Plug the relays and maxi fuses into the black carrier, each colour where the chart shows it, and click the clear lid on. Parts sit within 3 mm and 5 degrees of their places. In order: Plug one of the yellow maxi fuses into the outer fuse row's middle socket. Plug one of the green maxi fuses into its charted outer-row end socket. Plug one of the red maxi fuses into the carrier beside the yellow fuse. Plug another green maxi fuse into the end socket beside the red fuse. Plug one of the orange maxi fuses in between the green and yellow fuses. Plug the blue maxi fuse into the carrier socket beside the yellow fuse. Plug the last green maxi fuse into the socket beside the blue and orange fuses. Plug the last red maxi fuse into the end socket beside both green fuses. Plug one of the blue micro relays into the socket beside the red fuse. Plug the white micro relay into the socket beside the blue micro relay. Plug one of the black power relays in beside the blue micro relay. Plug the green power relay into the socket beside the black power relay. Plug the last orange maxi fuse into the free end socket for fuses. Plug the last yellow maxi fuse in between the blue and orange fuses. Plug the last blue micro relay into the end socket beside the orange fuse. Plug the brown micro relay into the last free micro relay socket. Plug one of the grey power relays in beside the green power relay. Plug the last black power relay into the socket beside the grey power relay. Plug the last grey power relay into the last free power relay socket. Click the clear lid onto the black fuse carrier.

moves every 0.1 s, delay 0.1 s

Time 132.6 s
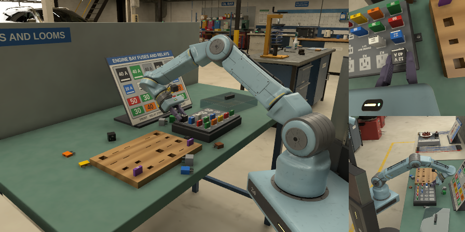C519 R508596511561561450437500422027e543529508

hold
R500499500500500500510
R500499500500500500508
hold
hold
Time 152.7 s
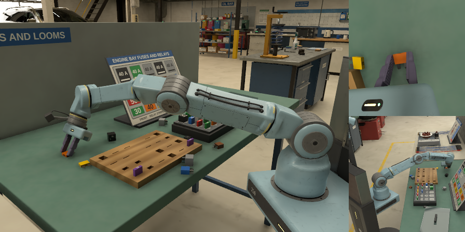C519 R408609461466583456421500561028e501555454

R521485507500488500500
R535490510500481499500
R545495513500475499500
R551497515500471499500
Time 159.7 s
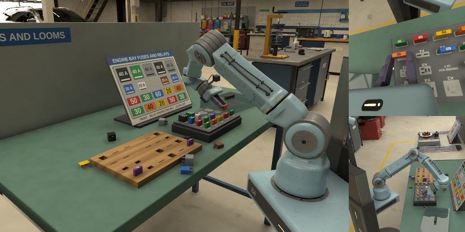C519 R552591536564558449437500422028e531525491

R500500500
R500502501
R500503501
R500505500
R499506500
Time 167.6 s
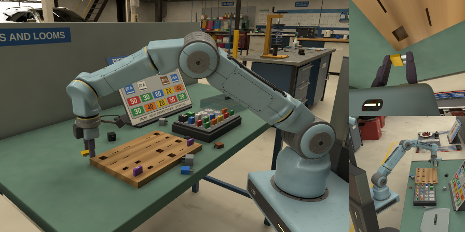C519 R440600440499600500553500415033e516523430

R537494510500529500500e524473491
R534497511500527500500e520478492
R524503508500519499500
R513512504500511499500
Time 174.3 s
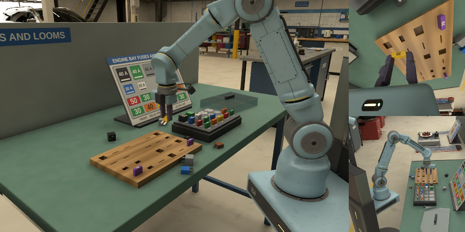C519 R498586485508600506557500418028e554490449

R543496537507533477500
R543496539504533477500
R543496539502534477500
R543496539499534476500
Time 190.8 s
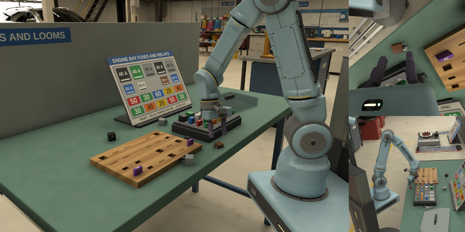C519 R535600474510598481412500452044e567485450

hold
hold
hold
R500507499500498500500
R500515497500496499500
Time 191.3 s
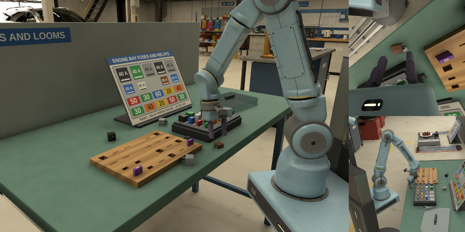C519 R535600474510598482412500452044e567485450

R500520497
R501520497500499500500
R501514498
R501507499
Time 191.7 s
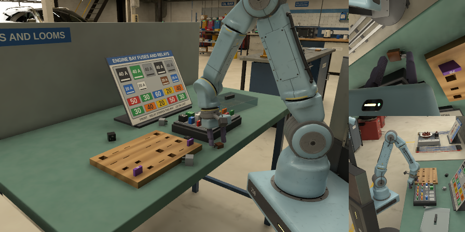C519 R535607473511598482414500449044e560488451

hold
R500500500
hold
hold
R500500500500500500473
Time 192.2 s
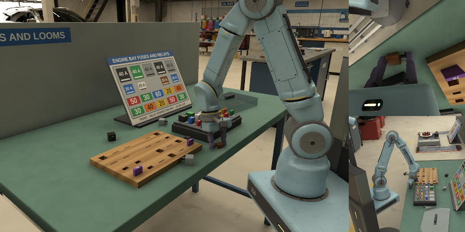C519 R535609472511598482414500448044e558489452

hold
hold
hold
hold
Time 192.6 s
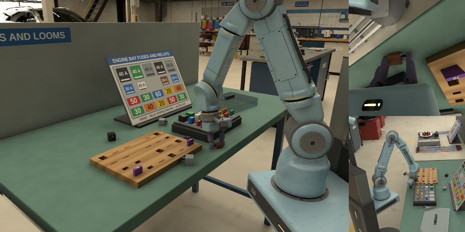C519 R535609472511598482414500448037e558489452

hold
R499497500
R496482498
R490467494500499500500
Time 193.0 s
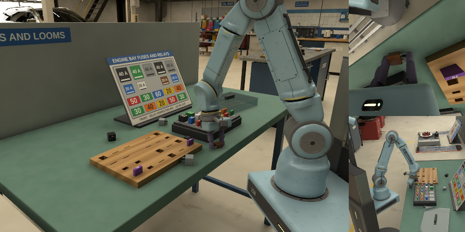C519 R535608472511598482414500448036e559488452

R476466487500498500500
R461476480500497500500
R450485475500496500500
R448493472500496500500
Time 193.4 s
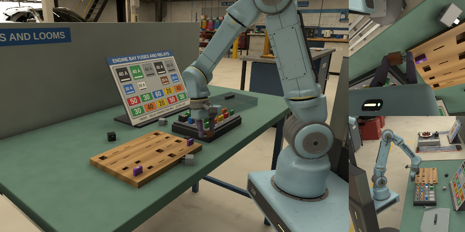C519 R522595466512598483416501446036e565485446

R451504474499496500500
R458513478499497501500
R472523486
R485528492500499501500
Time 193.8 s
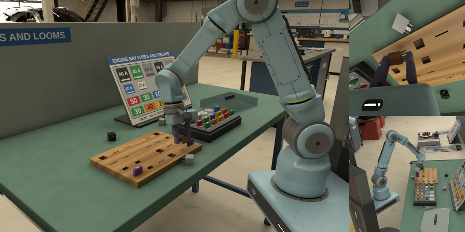C519 R503598455513598483419500441036e553490442

R495520498
hold
hold
R500501500
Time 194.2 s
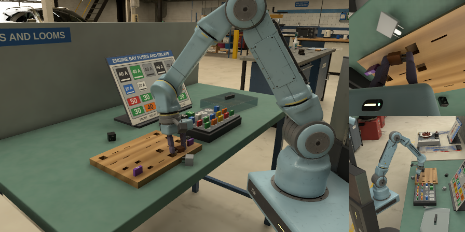C519 R501604454512598483419500441036e546494442

R500501500500500500510
R500501500500500500506
hold
hold
R499500499
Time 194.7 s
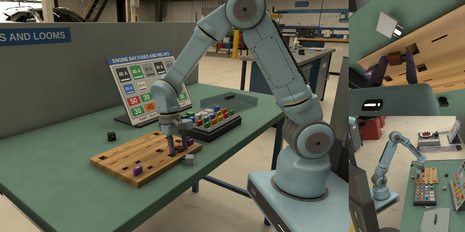C519 R501605454512598483419500441042e546494442

hold
R498497499
R499486500501498500500
R500475501502495501500
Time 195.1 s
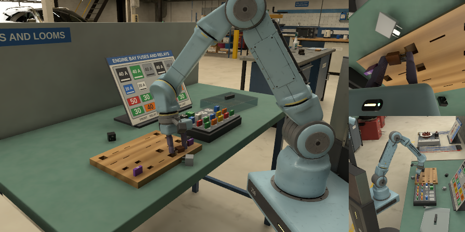C519 R500603454512598484420500440042e546494441

R502472501504487504500
R503477501507479508500
R506486501509471511500
R508493501510467513500
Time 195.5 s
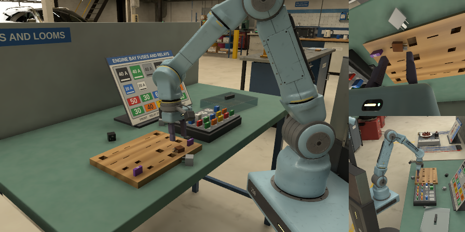C519 R501593454506600494436499423042e556489440

R507496501508466515500
R508496500506467515500
R507496502504470514500
R506497502502474513500
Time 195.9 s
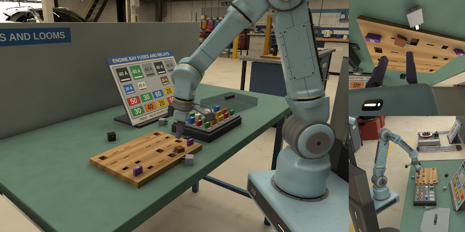C519 R505591455485599502482499402042e568484440

R506497502501478512500
R505497501500480510500
R504498501499482508500
R504499502498483508500
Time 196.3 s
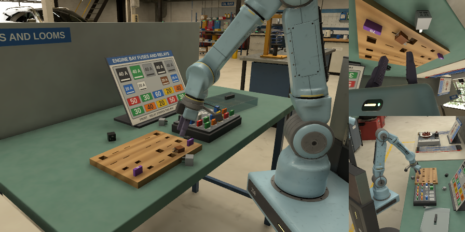C519 R507590455469595495516500401042e577482444

R504498502498484508500
R504498501498485507500
R504499501498484507500
R504500502497484507500
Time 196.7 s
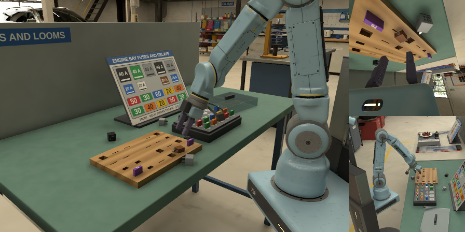C519 R508589456461591484538500408042e580482447

R503503502496485507500
R502507501497487506500
R501511500498491504500
R500514499499494502500
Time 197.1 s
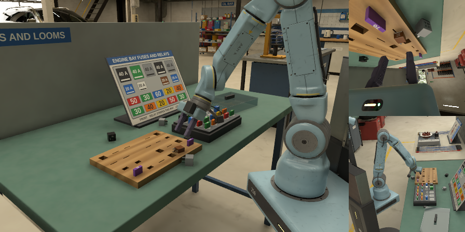C519 R510591456457586471556500417042e578482451

R499510499
hold
hold
hold
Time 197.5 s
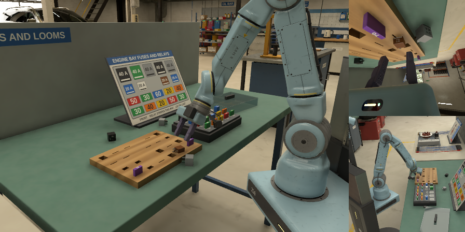C519 R510594456458585469559500419042e574484454

R498508499499500500488
R496515498
R494520497
R495519497
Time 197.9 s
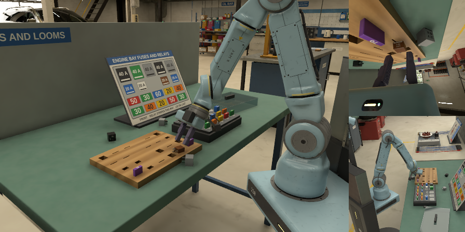C519 R508599456458585468559499419030e571485456

R496514498
R498507499
hold
hold
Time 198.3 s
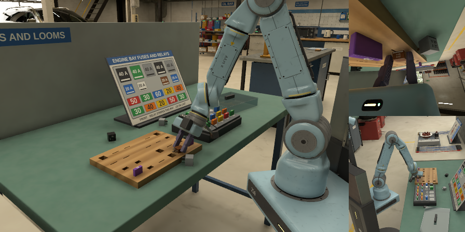C519 R507604455458585468559499420030e564488460

R500500500
hold
R500500500500500501482
hold
R500500500500500500500
hold
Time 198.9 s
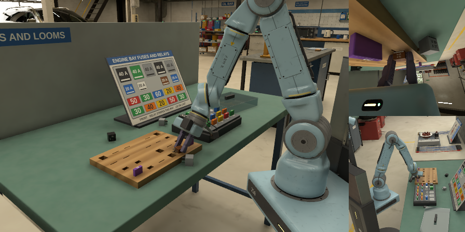C519 R507604455457584468559500419023e564488460

R500498500
R500488500
R500476501500501499500
R503471505502503497500
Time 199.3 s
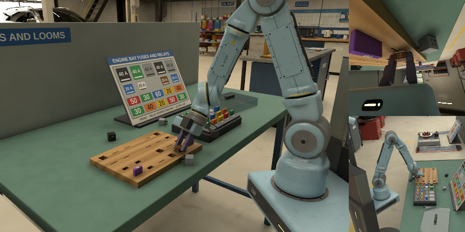C519 R507602455457585468559500420022e566487459

R505473510504505495500
R507481516505508492500
R508491521506510489500
R510496526507512487500
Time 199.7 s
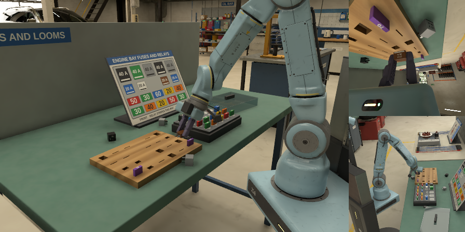C519 R509591459461589476553500415022e577483451

R512497528507514485500
R513497531507515483500
R513497534507516481500
R515497538506518478500
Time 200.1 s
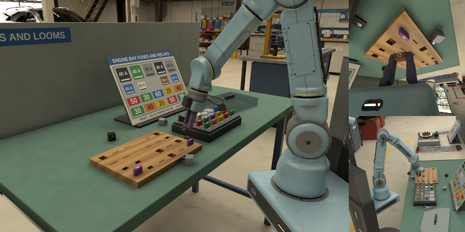C519 R514589471478597491535499406022e577482449

R518496542505520476500
R519496545503522474500
R520496546501522472500
R520496548498522471500
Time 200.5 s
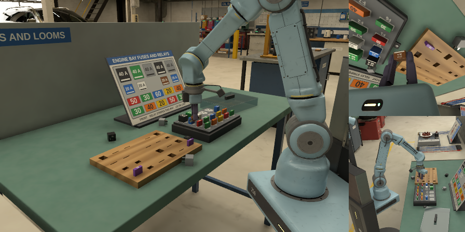C519 R521587488511599500506499400022e568485452

R520496548496523472500
R520496547494523473500
R519496545492521474500
R518496543490520476500
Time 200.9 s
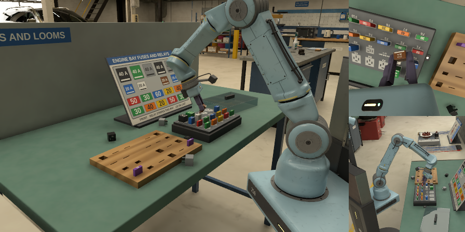C519 R529584509548586486472500404022e549496464

R517498539489519479500
R515506535488517483500
R513516532488516485500
R509523522491511489500
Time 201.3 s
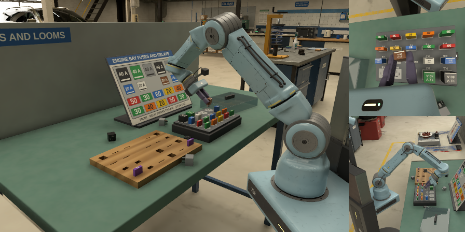C519 R536583527565564459447501415022e537513484

R505525511495506495500
R502518504
hold
R500501500500500500500
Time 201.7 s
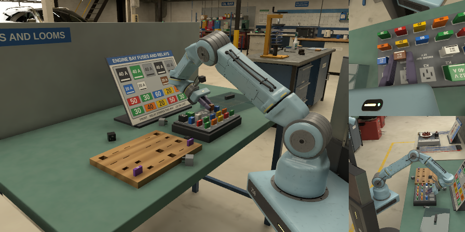C519 R539592533566553447437500422022e534525495

hold
R500501500
hold
R500502499
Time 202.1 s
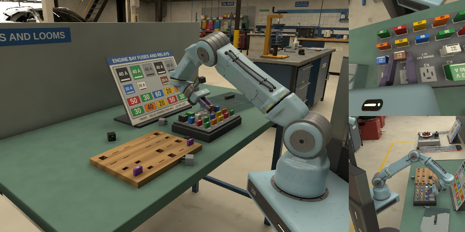C519 R539592533566553447437500422022e534525495

R500504499
R500505500
R500505500
R500506500
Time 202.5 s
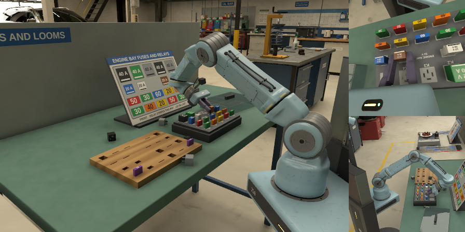C519 R539594533566553447438500422022e533526495

R500507500
R500508500
R500509500
R500510500
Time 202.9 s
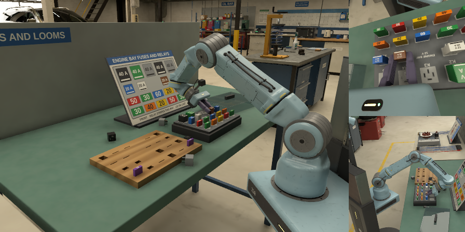C519 R539595533566553447437500422022e533527495

R500506500
R500503500
R500500500
R500499500
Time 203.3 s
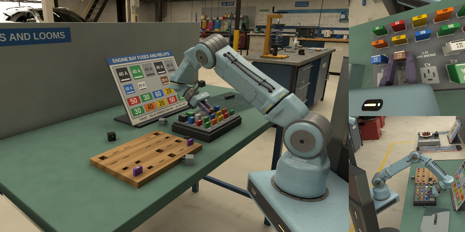C519 R539596533566553447437500422022e532528496

hold
hold
R500499500500500500513
hold
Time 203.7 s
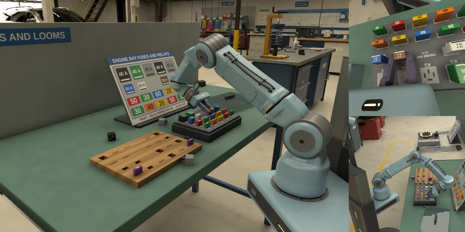C519 R539596533566553447437500422022e533527496

hold
hold
R500500500
R499500499
R498497499
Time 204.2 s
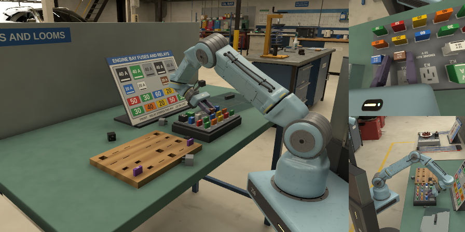C519 R539596533566553447437500422035e533527495

R495484498
R492472496502499502500
R488469484504496506500
R486473469506493509500
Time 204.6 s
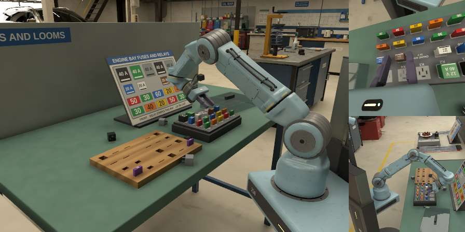C519 R536588531565556449438500421035e534523493

R486486455508491511500
R486500448509491513500
R486506445509491515500
R486506445509490515500
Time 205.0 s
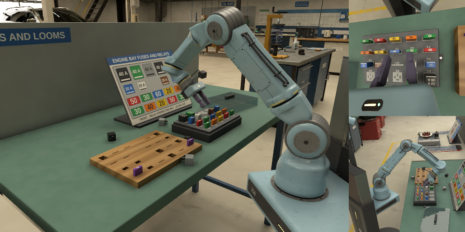C519 R530584511560572465449500414035e539506475

R486505445508490515500
R485506445508490516500
R487506446507491517500
R486506445506490517500
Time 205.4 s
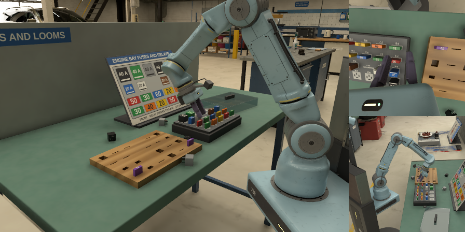C519 R524587487544588482463500407035e550493456

R486505445505490516500
R486505445505490516500
R486505445504490517500
R486507447503491517500
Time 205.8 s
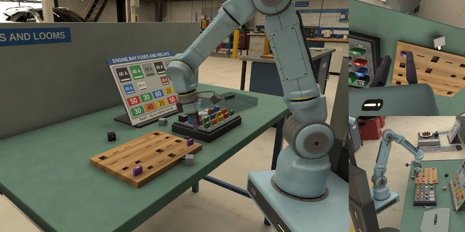C519 R519589463523597495477500403035e563486444

R487514451503491516500
R490521459502493513500
R493523474501495508500
R496521488500498504500
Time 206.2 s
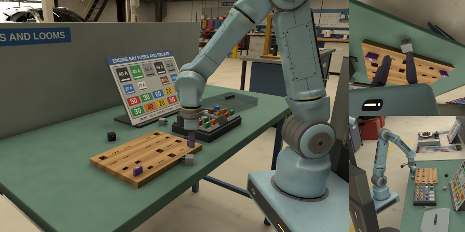C519 R514596443503600500489500401035e568484438

R498512496500499502500
hold
hold
R500500501
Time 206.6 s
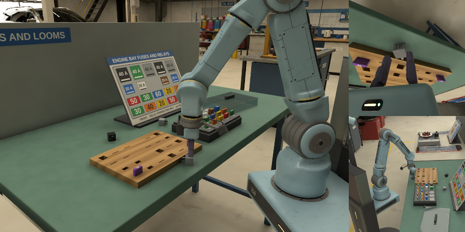C519 R514600441500600500491500400035e565485436

hold
hold
R500504500500501500500
R500509500500503500500
R499513500
